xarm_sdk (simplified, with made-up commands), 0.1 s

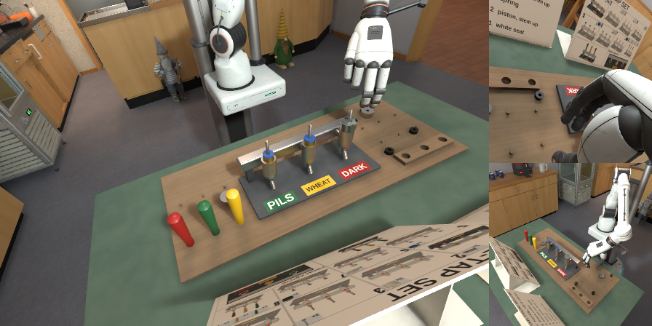R 550 257 122, 1 -1 -100, 77 -63 1, 44, tips 21 33 176, 34 99 178, 9 99 178, -14 57 93, -30 55 84. Base. Camera 1019 -261 518, -69 16 -70, 36 92 -14
arm.set_servo_cartesian([550.1, 256.9, 122.3, 179.3, 0.1, 50.6])
arm.set_gripper_position(277)
arm.move_thumb(21.2, 33.2, 176.5)
arm.move_index(33.6, 98.8, 177.9)
arm.move_middle(8.5, 99.1, 178.0)
arm.move_ring(-13.7, 57.2, 93.5)
arm.move_little(-30.2, 55.5, 84.4)
base.move(0.0, 0.0, 0.0)

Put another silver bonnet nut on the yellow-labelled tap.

arm.set_servo_cartesian([530.7, 286.6, 94.0, 179.8, 0.1, 50.5])
arm.set_gripper_position(276)
arm.move_thumb(20.8, 33.1, 176.5)
arm.move_index(33.6, 98.7, 177.9)
arm.move_ring(-13.8, 57.3, 93.5)
arm.move_little(-30.7, 56.2, 83.8)
